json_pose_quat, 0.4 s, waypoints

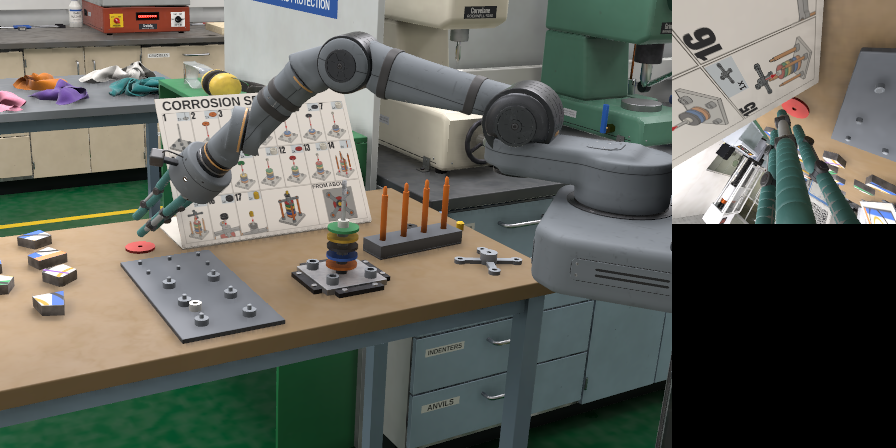R 907 -35 853, 72 -2 -69, -69 3 -72, 28. Camera -2 1298 1401, 35 -88 -32, -93 -37 3
{"arm": {"position": [0.907, -0.035, 0.853], "rotation": [0.277, -0.637, 0.662, -0.281], "gripper": 0.028}}

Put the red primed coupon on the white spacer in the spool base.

{"arm": {"position": [0.924, -0.033, 0.844], "rotation": [0.278, -0.637, 0.661, -0.283]}}
